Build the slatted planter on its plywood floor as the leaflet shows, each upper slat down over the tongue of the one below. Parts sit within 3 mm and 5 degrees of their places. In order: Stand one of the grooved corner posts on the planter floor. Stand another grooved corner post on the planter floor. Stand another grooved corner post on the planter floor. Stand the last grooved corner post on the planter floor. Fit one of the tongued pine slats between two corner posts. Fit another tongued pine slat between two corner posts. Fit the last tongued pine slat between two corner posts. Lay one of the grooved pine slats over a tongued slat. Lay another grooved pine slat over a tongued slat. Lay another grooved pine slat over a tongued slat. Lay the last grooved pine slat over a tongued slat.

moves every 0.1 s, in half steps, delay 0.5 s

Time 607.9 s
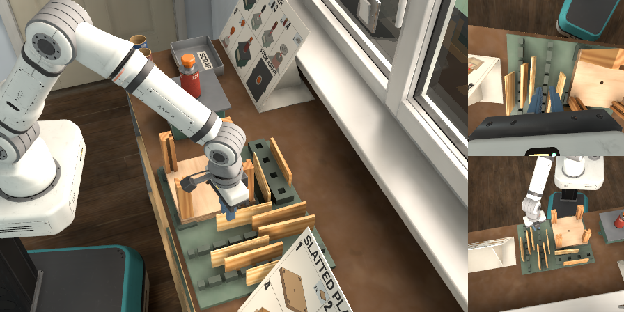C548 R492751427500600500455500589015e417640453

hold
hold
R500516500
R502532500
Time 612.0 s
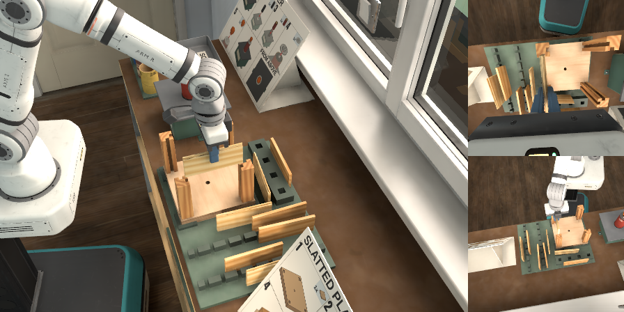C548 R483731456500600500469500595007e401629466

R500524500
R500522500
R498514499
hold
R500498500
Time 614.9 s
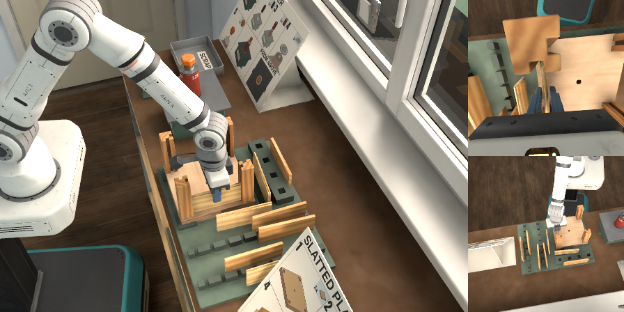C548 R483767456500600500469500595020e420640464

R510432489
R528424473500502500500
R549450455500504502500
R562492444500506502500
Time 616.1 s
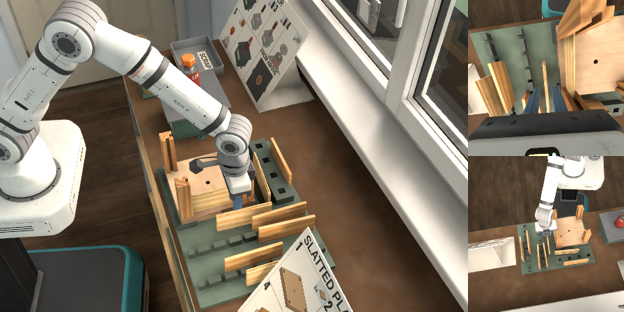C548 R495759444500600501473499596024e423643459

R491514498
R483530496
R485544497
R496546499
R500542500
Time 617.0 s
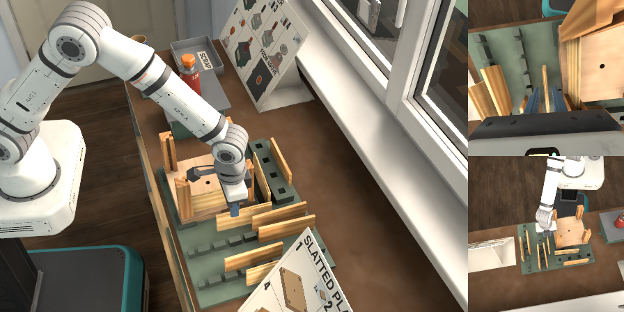C548 R493765443500600501473500596024e425645458

R500498498498500500476
hold
R500500500500500500500
hold
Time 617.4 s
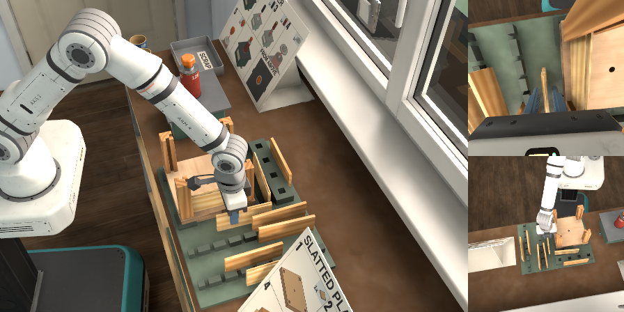C548 R493772443500600501473500596024e429648457

hold
hold
R500496500
R500472500
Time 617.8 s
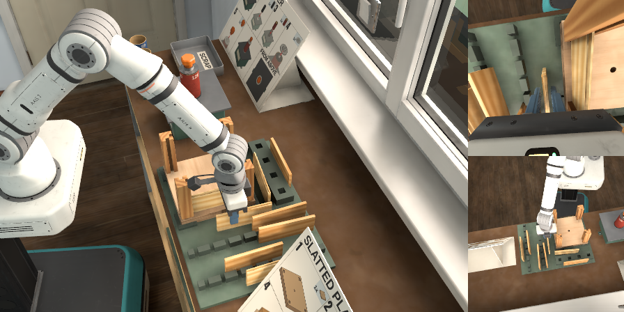C548 R493772443500600500473500596015e429648457

R500442500
R499416502
R497404503
R496394509
R492390516
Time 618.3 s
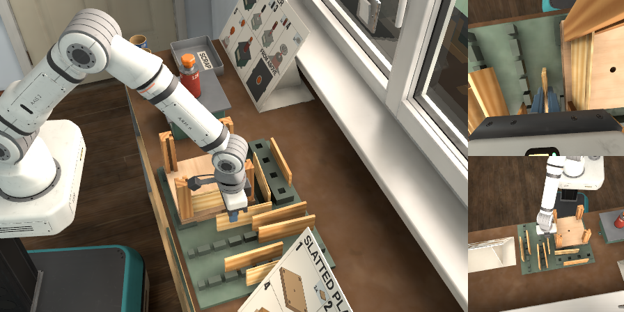C548 R493772443500600500473500596007e429648457

R480394529
R472404544
R461418561500498502500
R454436575
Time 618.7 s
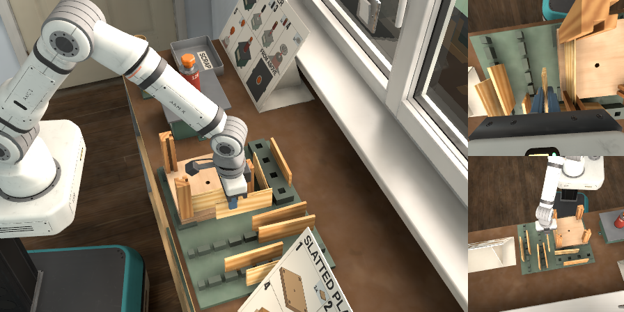C548 R493757444500600500473500596007e421641459

R447458585500498500500
R442478592502498500500
R439492595
R441500595500498502500
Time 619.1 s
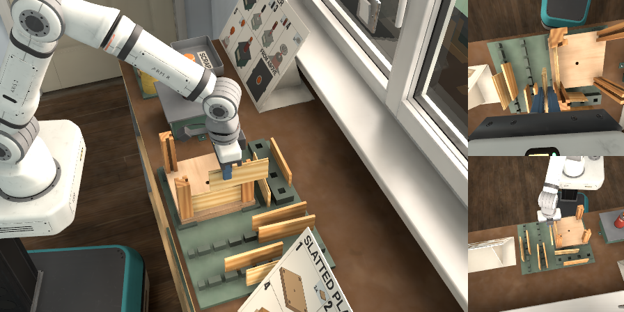C548 R489735449501600500473500596007e408633463

R441506595500496502500
R444512590
R457520568502498500500
R474524543
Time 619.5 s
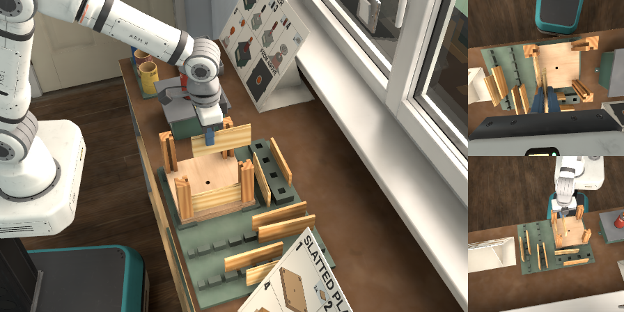C548 R479725467501600500471501596007e395627470

R488520519
R498514507
R500508500
R500506500
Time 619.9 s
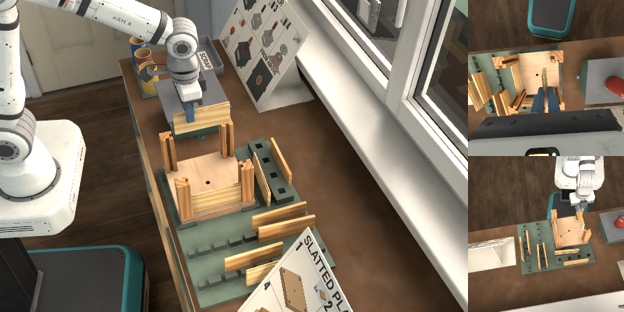C548 R466726486500600499470501595007e385624474

R500504500
R500504500
hold
hold
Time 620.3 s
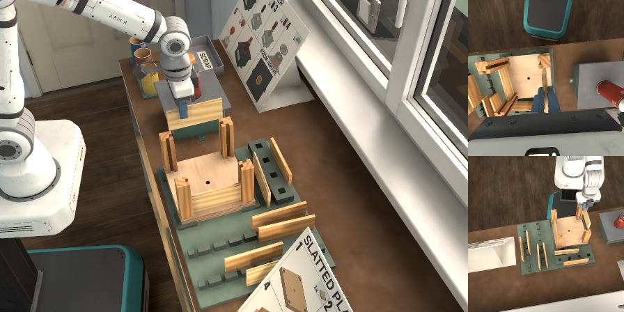C548 R463730492500600500469500595007e385624476

hold
R500506500
R498514500
R498518499
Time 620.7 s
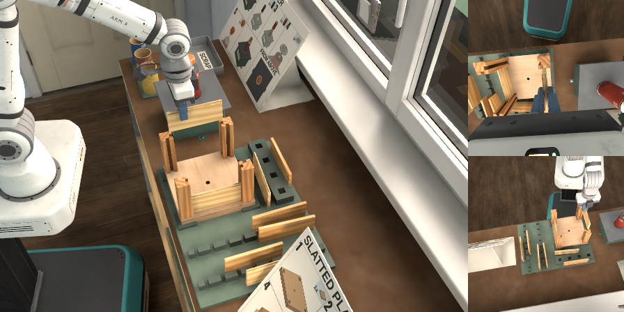C548 R463731492500600500469500595007e385624476

R500518498
R500516500
R500516500
hold
hold
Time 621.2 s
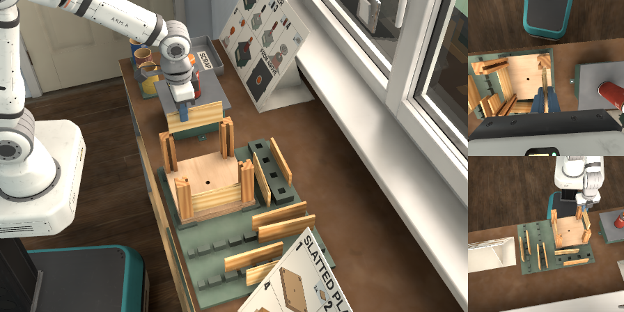C548 R463732492500600500469500595007e386624476

hold
R500524500
R500550500
R500568500
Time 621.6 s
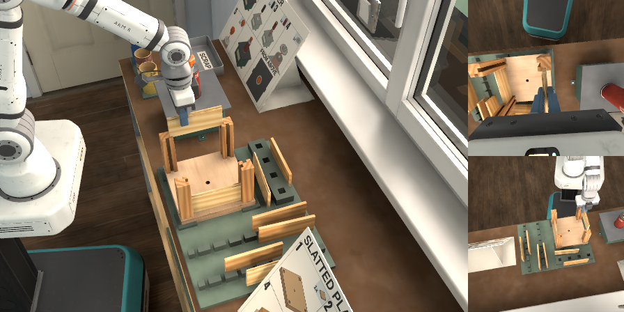C548 R463736492500600500469500595007e388625476

R500572500
R498574500
R500572500
R500564500
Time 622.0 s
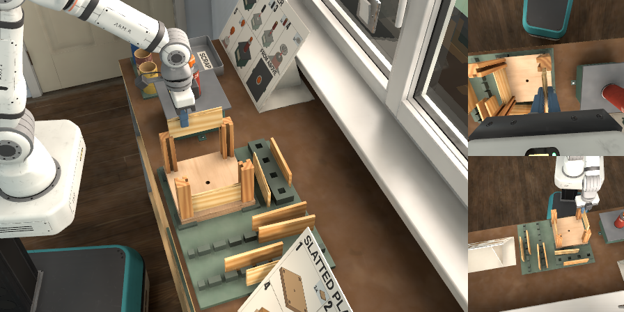C548 R463738492500600500469500595007e389625477

R500554500
R498542500
R500530500
R500516500
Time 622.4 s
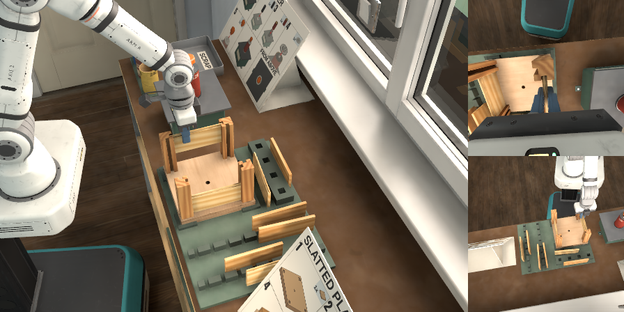C548 R463753492500600500469500595007e399629479

R500508500
hold
hold
R500508500500500500517
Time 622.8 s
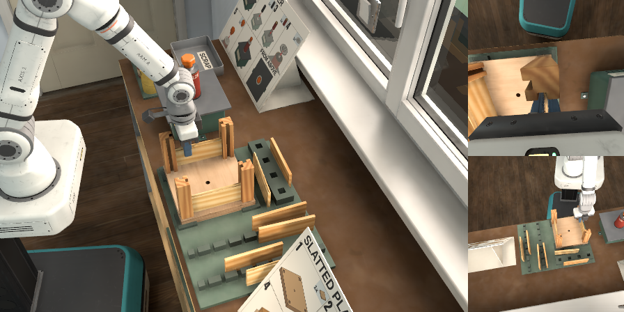C548 R463765492500600500469500595007e408633481

hold
hold
hold
hold
hold
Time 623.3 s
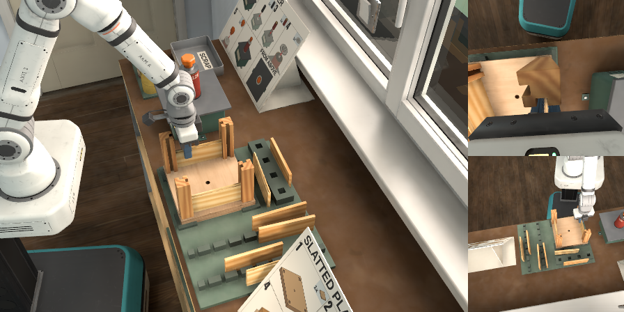C548 R463766492500600500469500595007e409633481

R500484500
R500456500
R506428490
R518414473498500499500
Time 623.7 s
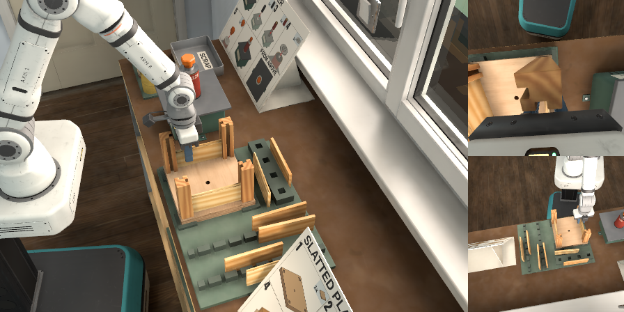C548 R463767492500600500469500595024e409634481

R535420448493500498504
R548442427491500498500
R557464412489500498500
R563480404489500497500
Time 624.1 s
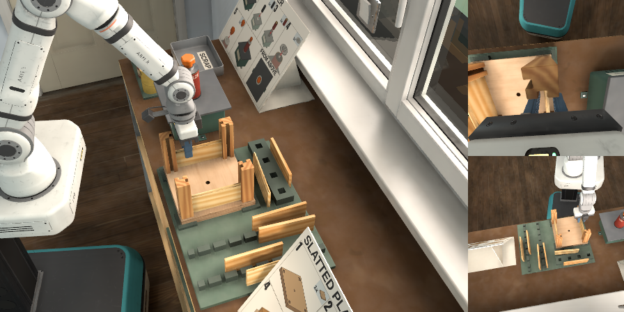C548 R463762492500600500469500595024e406632480

R565490402489500497500
R565496402489500497500
R565500402487500497500
R565502402486500495500
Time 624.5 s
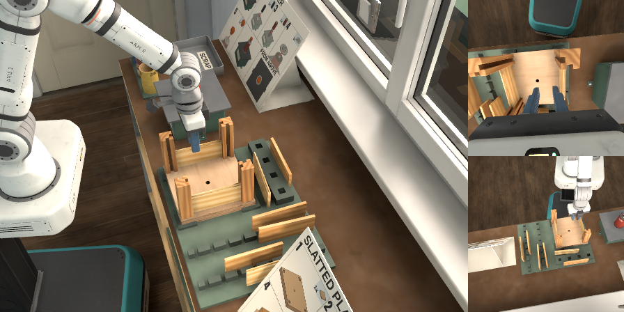C548 R471747480502600496469504595028e399628476

R565506402488500495500
R565508402488500495500
R565510404488500495500
R563512404486500495500
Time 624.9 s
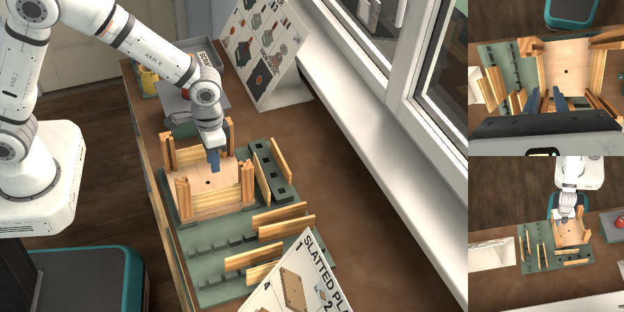C548 R484744459504599488469512594028e406631470

R563516404487500497500
R563520404489498497500
R564526406488498495500
R559534412488500495500
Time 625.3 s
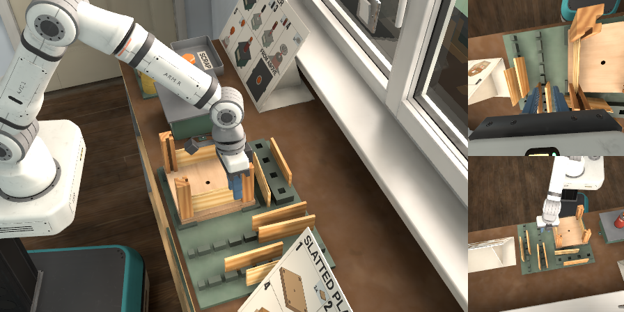C548 R497745439506598480470521593028e415637463

R547542431491500496500
R529544460
R513534485
R503516497
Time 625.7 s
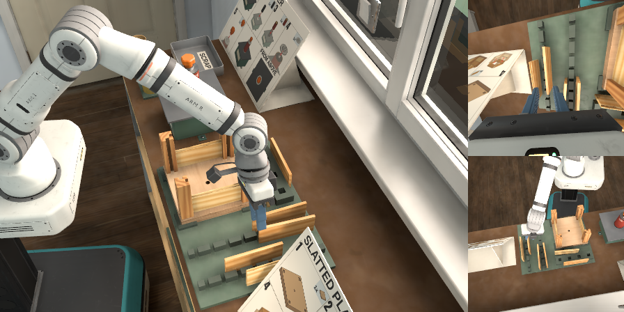C548 R510749419508596473470528591028e425645456

hold
hold
R500518500
R502538500
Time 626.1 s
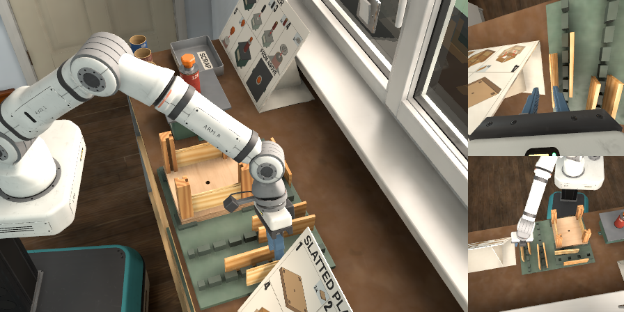C548 R518757406510594468471533590028e434656449

R502552500
R502552500
R500546500
R500536500500500498472
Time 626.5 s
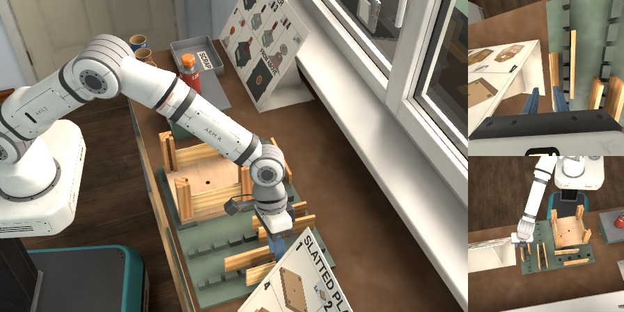C548 R518758406511594468471534589028e435657449

R498518500
hold
R500500500
hold
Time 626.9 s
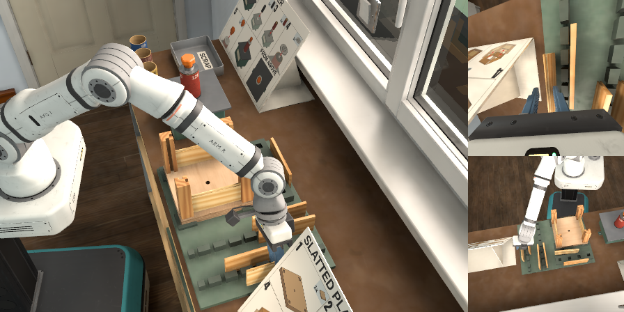C548 R519768406510594468471534589028e439661448

hold
R500496500
R500472500
R500442502500502500500
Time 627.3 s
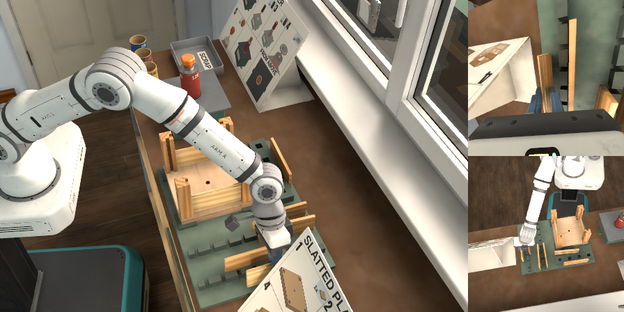C548 R519772406511594468471534589010e440663447

R497416511500508500500
R490410525502516501500
R481414550507530502500
R472424573511544503500
